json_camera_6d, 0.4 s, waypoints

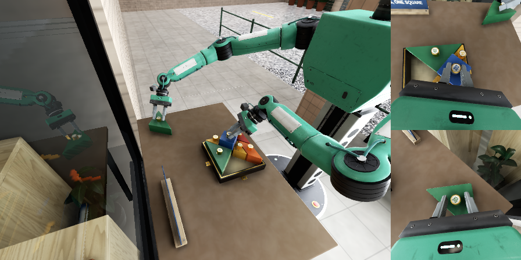R -204 -67 966, -15 99 3, -97 -15 17, 43. L 161 18 810, -68 55 48, -4 -69 73, 24. Base. Camera 682, 0 -73 -68
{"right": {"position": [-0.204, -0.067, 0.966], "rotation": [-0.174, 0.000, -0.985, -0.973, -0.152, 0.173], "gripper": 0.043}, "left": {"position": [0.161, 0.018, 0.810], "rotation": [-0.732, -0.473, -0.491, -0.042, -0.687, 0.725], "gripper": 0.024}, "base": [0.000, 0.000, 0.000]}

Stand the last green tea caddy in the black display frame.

{"right": {"position": [-0.204, -0.068, 0.966], "rotation": [-0.174, -0.001, -0.985, -0.973, -0.154, 0.172], "gripper": 0.000}, "left": {"position": [0.162, 0.038, 0.830], "rotation": [-0.733, -0.479, -0.483, -0.029, -0.687, 0.726], "gripper": 0.000}, "base": [0.000, 0.001, 0.000]}
